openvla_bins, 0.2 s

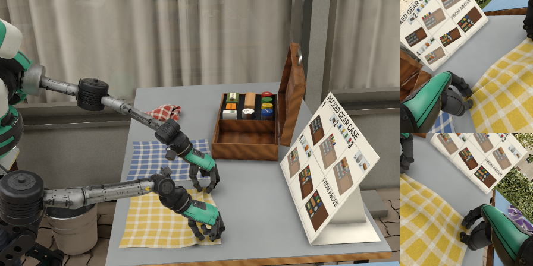R 17 282 1343, 7 88 47, 99 -13 9, 13, tips 16 35 122, 23 62 125, 6 62 124, -10 40 65, -21 39 58. L 13 174 1549, 3 89 46, -100 0 7, 12, tips 15 -34 124, 23 -60 125, 6 -61 125, -10 -40 66, -21 -39 59. Base. Camera 1702, -3 -89 -46

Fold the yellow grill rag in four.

128 129 128 128 128 128 0 129 140 125 127 122 126 128 122 126 128 128 126 128 128 126 128 129 128 128 128 128 48 128 129 128 129 127 128 129 128 128 128 128 128 128 128 128 128 128 128
